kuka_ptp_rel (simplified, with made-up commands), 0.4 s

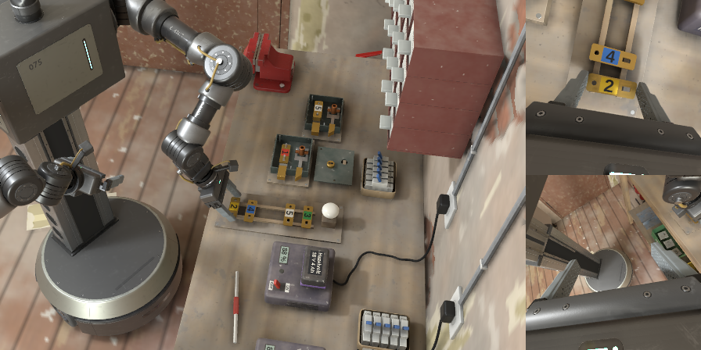R joints 75 45 -61 131 -65 26 -101, 354 -98 283, -30 69 -66, 94 32 -10, 110. L joints 90 6 -127 99 -74 -31 41, 549 171 41, 44 29 -85, 55 -84 0, 75. Torso joints 785. Base. Camera 1265 -528 1431, -41 47 -78, 74 67 1

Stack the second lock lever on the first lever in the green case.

R: PTP_REL {A1 0.01, A2 -0.07, A3 -0.04, A4 -0.12, A5 -0.04, A6 0.00, A7 -0.06}
L: PTP_REL {A1 4.32, A2 9.84, A3 -2.60, A4 9.23, A5 2.33, A6 -2.52, A7 -2.32}
L: GRIP(65.0)
